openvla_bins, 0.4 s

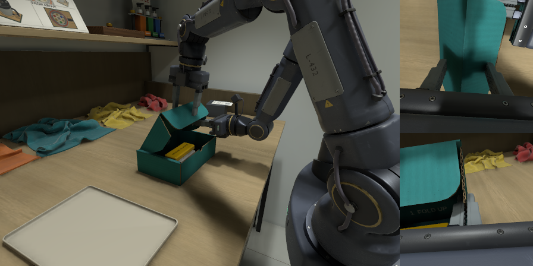R -5 -39 776, -85 -9 51, 52 -26 81, 2. L -47 -78 673, -15 90 42, 87 32 -38, 62. Base. Camera 363, 4 -93 -36

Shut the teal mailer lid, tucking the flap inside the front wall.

128 128 128 128 128 128 0 128 128 128 128 128 128 70 128 128 128
